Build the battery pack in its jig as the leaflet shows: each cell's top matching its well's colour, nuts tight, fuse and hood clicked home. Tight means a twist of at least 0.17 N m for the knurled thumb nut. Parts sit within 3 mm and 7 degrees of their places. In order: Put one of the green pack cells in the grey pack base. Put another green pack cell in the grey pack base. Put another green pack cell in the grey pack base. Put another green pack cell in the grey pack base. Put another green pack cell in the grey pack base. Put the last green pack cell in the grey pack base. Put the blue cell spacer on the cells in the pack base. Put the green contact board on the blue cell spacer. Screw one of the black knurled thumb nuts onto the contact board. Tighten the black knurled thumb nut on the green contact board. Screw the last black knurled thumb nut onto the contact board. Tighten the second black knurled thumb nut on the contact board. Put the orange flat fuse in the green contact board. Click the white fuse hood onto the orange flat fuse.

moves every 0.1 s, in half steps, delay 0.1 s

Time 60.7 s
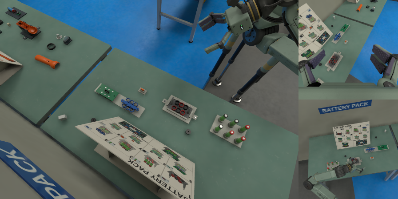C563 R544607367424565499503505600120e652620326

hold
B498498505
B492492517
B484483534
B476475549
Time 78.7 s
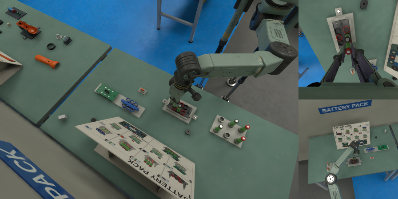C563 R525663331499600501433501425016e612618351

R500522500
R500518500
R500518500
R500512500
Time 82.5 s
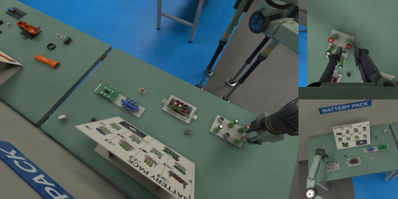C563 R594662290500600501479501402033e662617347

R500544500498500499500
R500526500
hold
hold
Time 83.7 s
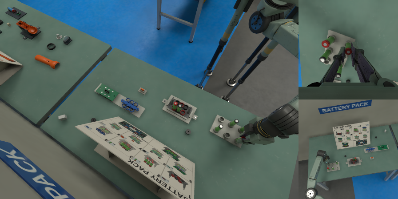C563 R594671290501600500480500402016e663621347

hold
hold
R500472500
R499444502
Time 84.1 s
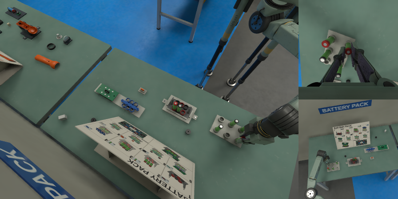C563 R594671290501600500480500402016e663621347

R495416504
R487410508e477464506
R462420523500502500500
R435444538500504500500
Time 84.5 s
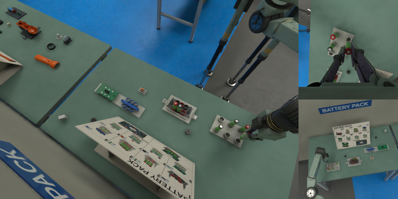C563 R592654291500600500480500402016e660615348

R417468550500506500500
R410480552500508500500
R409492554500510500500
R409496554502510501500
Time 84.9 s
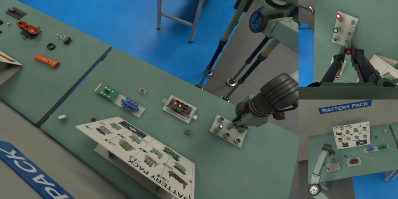C563 R575648301501600500475500403016e650610348

R408498556502508501500
R410498552500508500500
R409498554500508500500
R410498552500508500500
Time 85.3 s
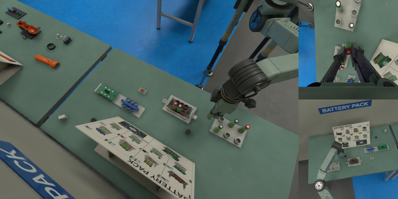C563 R556647312501600500469501405016e637609348

R413498552499508502500
R418498548499506502500
R435498538499504502500
R452498528502504501500
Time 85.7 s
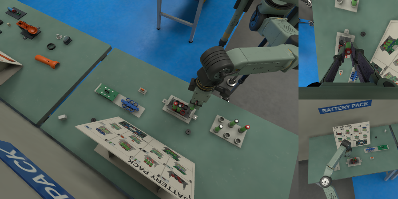C563 R539647322501600500464500407016e623608350

R475498515
hold
hold
hold
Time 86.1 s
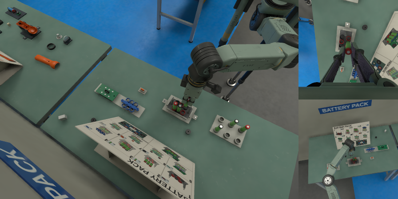C563 R534647325500600501463501407016e617608352

R501526498
R503552499497500501500
R504572498e518538481
R501574498
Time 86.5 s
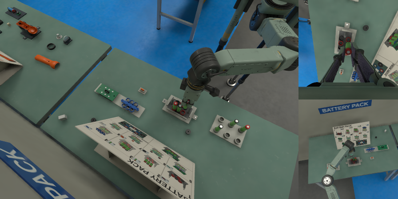C563 R535654325500600500463500407016e619610351

R500564500
R499550502
R500532500
R500524500
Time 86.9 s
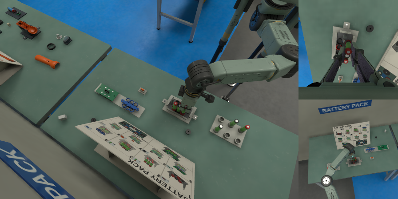C563 R535666325500600500463500407016e621617348

R501520498
R500518500
R500510500
R500504500
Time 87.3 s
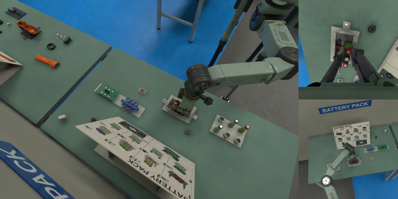C563 R535670325500600500463500407016e622619347

hold
hold
R500502500501500498510
R500502500501500498506
R500502500500500500500
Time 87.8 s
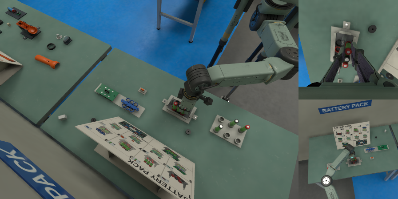C563 R535670325501600500463500407018e621620347

hold
hold
hold
R503470499
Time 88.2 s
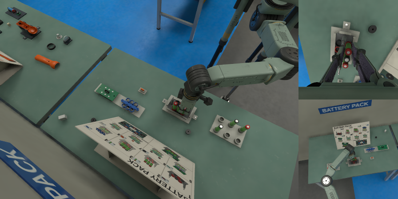C563 R535670325500600500463500407022e622620347

R508442498500500500511
R538434490497504501500
R570450480493512503500
R573472475484532509500
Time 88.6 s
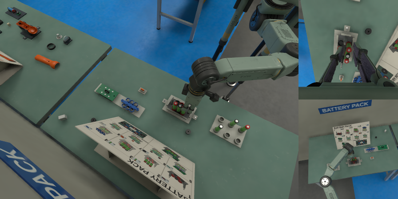C563 R540660323500600498461498408033e624615348

R560488480473552511500
R550496484467562509500
R556498483464562507500
R569500477461562504500e616512507
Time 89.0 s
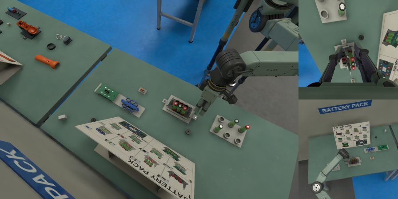C563 R552657319489598481432479430033e644613347

R579502474460560502500
R584502473458558498500
R587502473456558494500
R583502475454556490500
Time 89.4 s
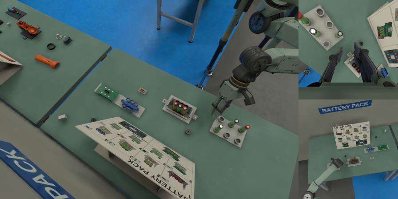C563 R569658314476588460410464474033e669615350

R569502477452552489500
R560502480450550485500
R549500485449548482500
R546502486448544481500
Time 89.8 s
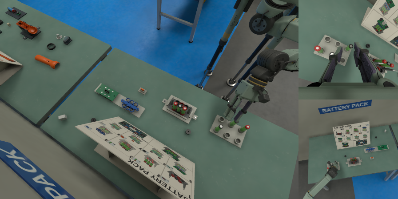C563 R583658310465574442406472521033e691619359

R547502484448540481500
R564504481460530484500
R578510478474518489500
R569514482487508494500e553516556
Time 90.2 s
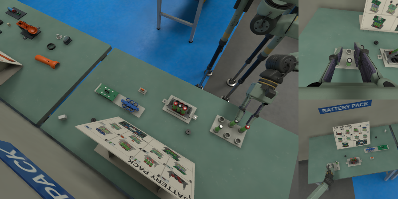C563 R595658306457558431413495550033e706624371

R547518484491506496500e535510541
R523512491e515504520
Re504504505
hold
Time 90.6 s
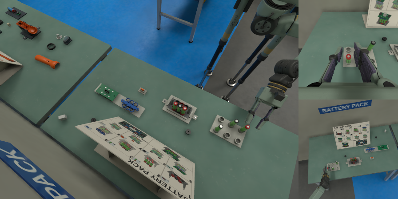C563 R603661304456555429415500553033e715626380

hold
R500520500
R497538501
R497546501500498500500
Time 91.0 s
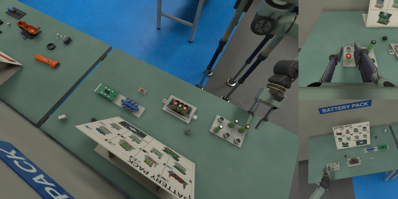C563 R603664304456555429415500553033e715628380

R498542499
R500538500
R502530501
R502520501
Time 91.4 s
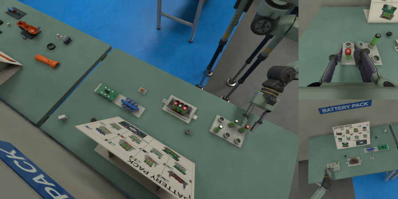C563 R603672304456555429415500552033e714635378

hold
hold
R500500500500500500467
hold
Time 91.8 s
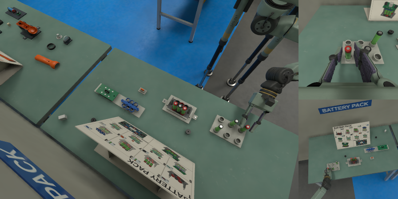C563 R603674304456555429415500552033e715637378

hold
hold
hold
hold
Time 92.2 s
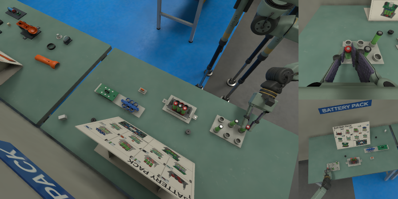C563 R603674304456555429415500552017e715637378

hold
hold
hold
hold
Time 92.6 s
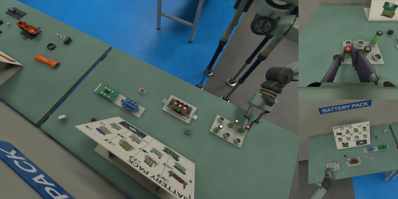C563 R603674304456555429415500552017e715637378

R500470500e499468502
R498440499e496442502
R492412504
R479404510
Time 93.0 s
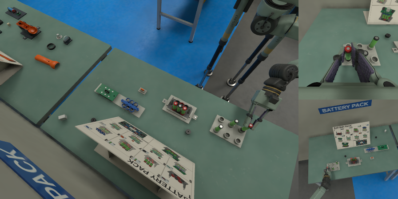C563 R603666304457555429415500552017e714632378

R451422525
R423446537e447452454
R403470545500500500500e433460439
R401486546e419468434
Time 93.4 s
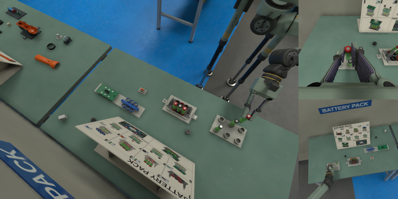C563 R591651310457555429415500552017e708620374

R399494547e412476434
R398496549e404474439
R400498550e398478444
R400498550e393478451
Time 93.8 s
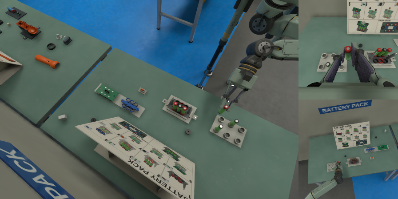C563 R570650319457555429415500552017e690614360

R400498550e386480458
R398496549500502500500e383482465
R399496547e383508465
R410498542e391526471
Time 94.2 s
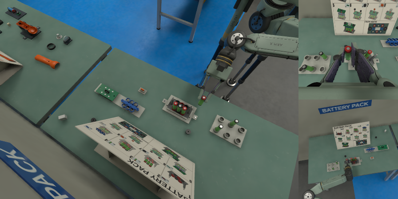C563 R549649329457555429415501552017e666609351

R425500538
R445500527
R473498515
hold
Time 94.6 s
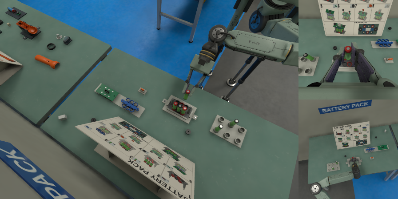C563 R535649336456555429415501553017e647612347

R500500500
hold
R500504500
R500524500499500502500
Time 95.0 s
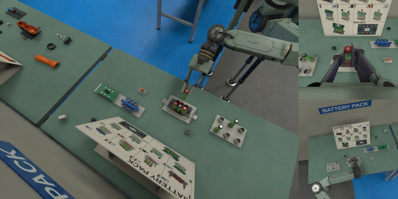C563 R535649336456555429415500553017e646612347

R500548500
R500570500
R500574500
R500566500
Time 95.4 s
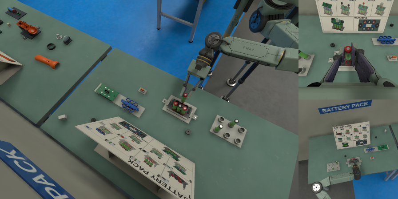C563 R535660336456554429415500553017e645617346

R502550501
R502534501
R500524500
R500520500
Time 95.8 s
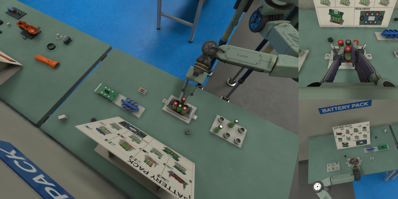C563 R535669336456554429415500553017e644623344

R500518500e496502499
hold
R500502500
hold
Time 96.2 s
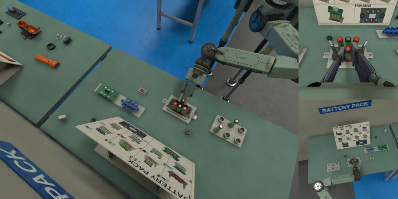C563 R535672336456554429415500553017e643623344

hold
R500502500500500500511
hold
hold
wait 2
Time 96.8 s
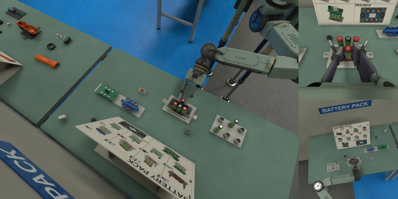C563 R535672336456554429415500553028e643624344

hold
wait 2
R500470500
R502438497
R516412484
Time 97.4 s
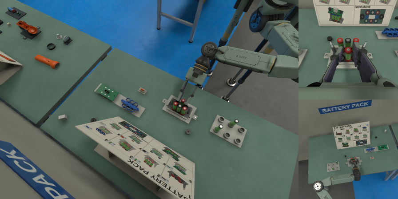C563 R535669336456554429415500553028e644623344

R530412470504498498505
R547438457520496489500
R557470449540494481500
R561496443553492476500
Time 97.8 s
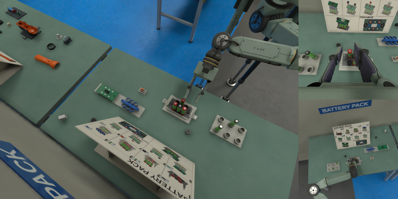C563 R542654330460563433414499551033e652615346

R568510437561490472500
R575520433562490470500
R580524434559490470500
R581524432556490471500
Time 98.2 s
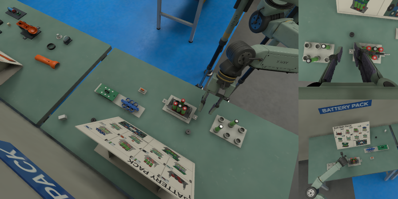C563 R557656317479591465410496544033e658616347

R576522436551490472500
R561520447539492476500
R543514462527494482500
R524508480514496490500
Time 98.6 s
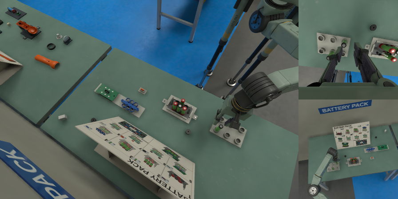C563 R571660305497600496407498538033e653618346

hold
hold
hold
R500524500499500497500
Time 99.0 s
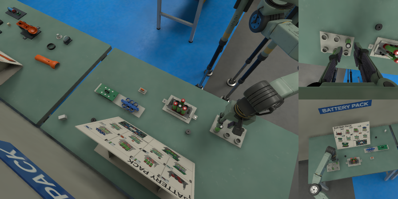C563 R573661303499600500407499537033e651619345

R500546500498500496500
R498556499
R498542499
R500526500
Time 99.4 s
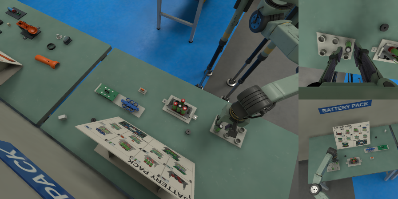C563 R573669303501600499407501537033e651622345

hold
hold
R500498500500500500467
hold
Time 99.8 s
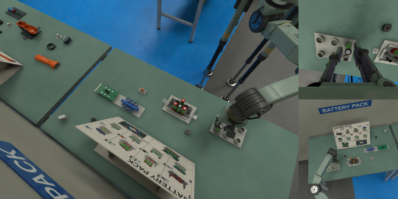C563 R573671303501600499407501537033e652623344

hold
hold
hold
hold
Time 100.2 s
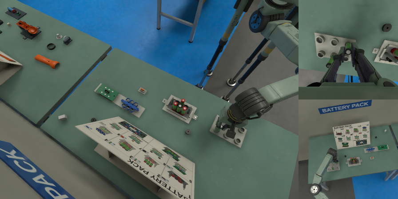C563 R573671303501600499407501537017e651623344

hold
hold
hold
hold
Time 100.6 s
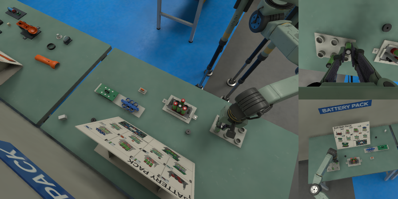C563 R573671303501600499407501537016e651623344

R500470500
R499440502
R493410507
R483404515500504500500
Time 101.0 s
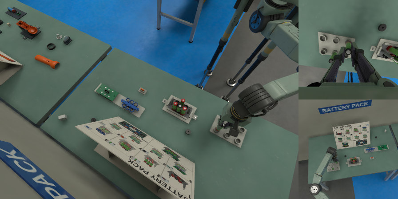C563 R573663303501600499407501537016e651620345

R466422528500520500500
R455452537500538500500
R447476541500556500500
R447486541500566500500
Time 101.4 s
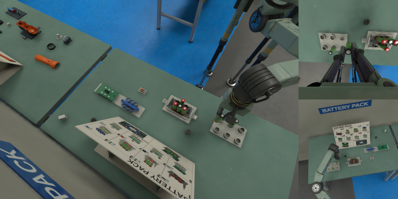C563 R565649309501600499415501553016e645613347

R445492545500572500500
R440494548502572501500
R434496554502574501500
R433498556500572500500
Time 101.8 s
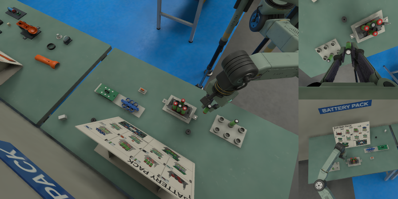C563 R553648319500600499452501588016e636612347

R431498557500572500500
R429498558500572500500
R431498554499570502500e445486516
R435498552499568502500
